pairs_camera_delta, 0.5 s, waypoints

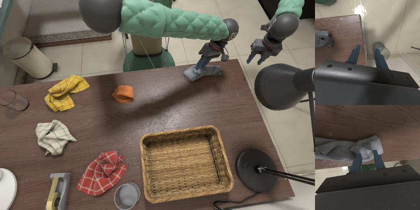R 223 -200 826, -32 54 78, -81 27 -53, 34. L 489 -221 805, 1 40 92, 98 16 -8, 43. Base. Camera 740, -1 -40 -92

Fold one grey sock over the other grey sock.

R: position x=-35 y=-3 z=-52 rotation rx=+8.8 ry=+5.9 rz=-14.9 | L: position x=+0 y=+0 z=+0 | base forward=+0 left=+0 turn_left=+0.0
